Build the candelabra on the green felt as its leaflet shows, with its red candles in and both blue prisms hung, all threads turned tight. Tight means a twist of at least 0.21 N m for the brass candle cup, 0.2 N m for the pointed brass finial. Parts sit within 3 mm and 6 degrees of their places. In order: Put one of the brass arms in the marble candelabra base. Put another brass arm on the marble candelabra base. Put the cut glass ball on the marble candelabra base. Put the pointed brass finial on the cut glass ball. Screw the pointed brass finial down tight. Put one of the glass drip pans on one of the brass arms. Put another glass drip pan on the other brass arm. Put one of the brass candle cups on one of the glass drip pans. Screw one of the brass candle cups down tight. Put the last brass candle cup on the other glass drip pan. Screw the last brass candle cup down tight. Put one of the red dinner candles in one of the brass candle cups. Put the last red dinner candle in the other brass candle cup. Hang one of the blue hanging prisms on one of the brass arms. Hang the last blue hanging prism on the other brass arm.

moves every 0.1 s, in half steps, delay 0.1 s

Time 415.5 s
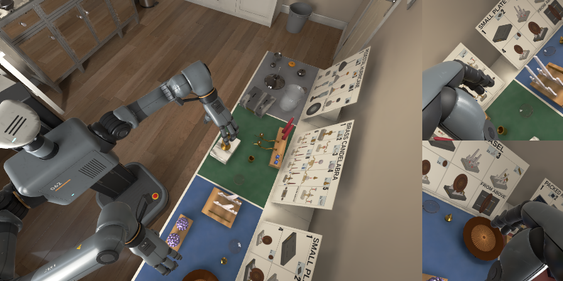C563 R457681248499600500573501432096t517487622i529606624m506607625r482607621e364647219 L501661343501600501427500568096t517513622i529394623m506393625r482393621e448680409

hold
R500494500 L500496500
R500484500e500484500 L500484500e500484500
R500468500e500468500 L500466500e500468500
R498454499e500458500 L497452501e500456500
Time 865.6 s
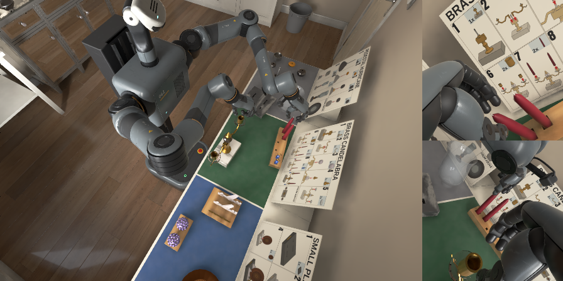C563 R530689382499600498600501502038t517520623i526574625m506574625r487540566e467619302 L597707389500600500405500532026t517475624i525432625m506432625r487460566e536646479

L500536500
L500526500
L500518500
hold
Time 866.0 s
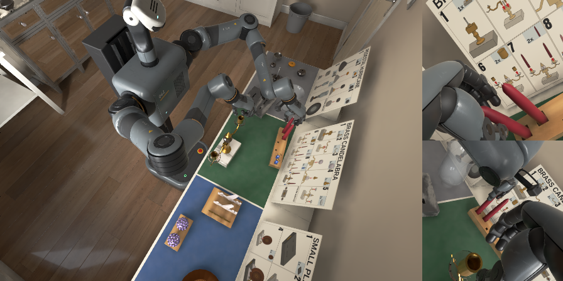C563 R530689382499600498600501502038t517520623i526574625m506574625r487540566e467619302 L597715389500600500405500532026t517475624i525432625m506432625r487460566e537650478

hold
L500500500
hold
Lt500496500i500503500m500503500
Lt500494500i500505500m500506500
hold
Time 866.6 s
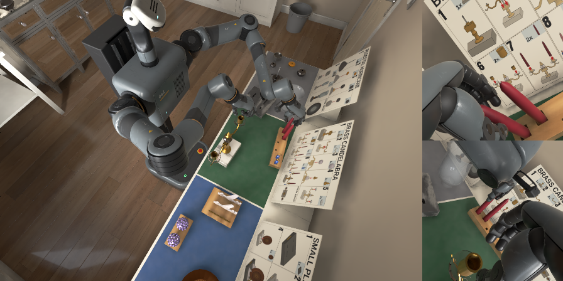C563 R530689382499600498600501502038t517520623i526574625m506574625r487540566e467619302 L597716389500600500405500532023t517473624i525433625m506433625r487460566e537651478

Lt500495500i500505500m500506500
Lt500495500i500505500m500506500
Lt500495500i500505500m500506500
Lt500500499i500501500m500506500
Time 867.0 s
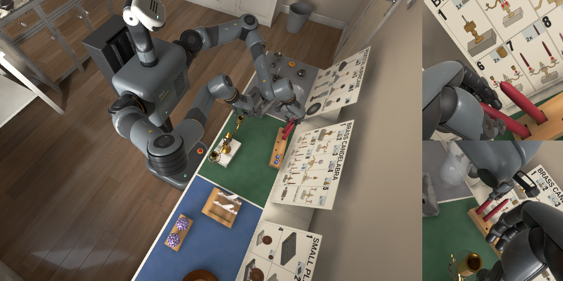C563 R530689382499600498600501502038t517520623i526574625m506574625r487540566e467619302 L597716389500600500405500532011t517467624i525439625m506441625r487460566e537651478

Lt500496498i500502499m500502498
Lt501491497i500503498m500502497r500500498
Lt501488497i500504499m500502498r500500497
Lt501491498i500503499
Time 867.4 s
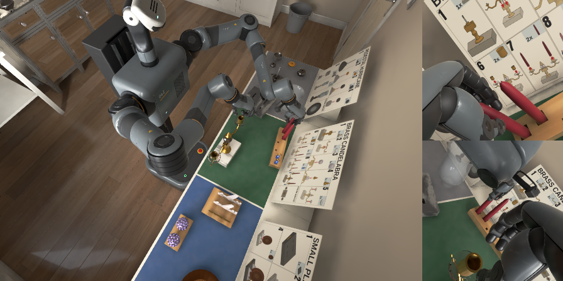C563 R530689382499600498600501502038t517520623i526574625m506574625r487540566e467619302 L597716390500600500405500532009t517467623i525440624m506442624r487460565e537651478

Li500504499r500500497
Lm500505498r500500497
hold
Lr500500497
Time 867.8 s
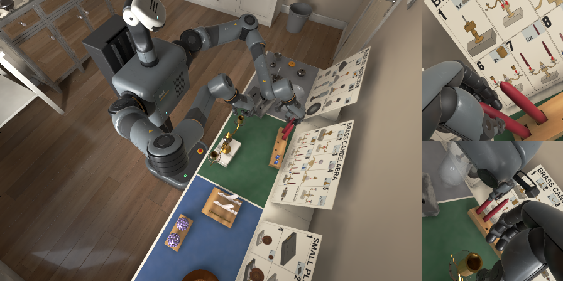C563 R530689382499600498600501502038t517520623i526574625m506574625r487540566e467619302 L597716389500600500405500532009t517466623i525440625m506442625r487460561e537651478

Li500505499
Lt501492498r500499497
hold
Lt501491497
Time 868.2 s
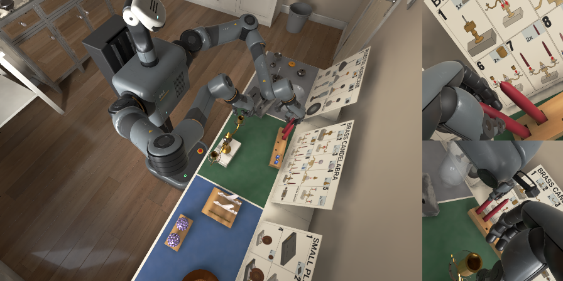C563 R530689382499600498600501502038t517520623i526574625m506574625r487540566e467619302 L597716389500600500405500532009t517466624i525440625m506442625r487459558e537651478

Lr500499499
Lt501490497
hold
R499500497 L499498502i500505498r500499499
R502500486500498500500 L500488500
R502500470 L498476499t501490497m500505498
R502502455500496500500 L498468499
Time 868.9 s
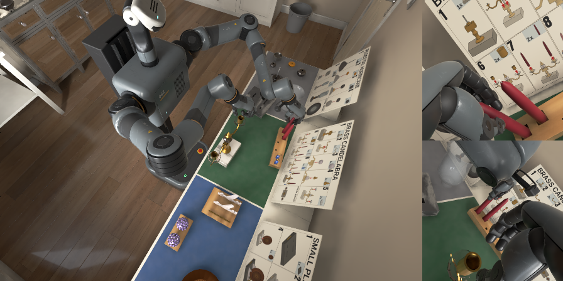C563 R530689381499600498600501502038t517520623i526574625m506574625r487540566e466619301 L597715390500600500405500532009t517466623i525440625m506442625r486457556e537650479

R504502441500494500500 L499466497
R506502424500492500500e445504457 L499460497
R508504410502492501500e434504456 L498454499
R507506403502492501500e429508459 L488450497
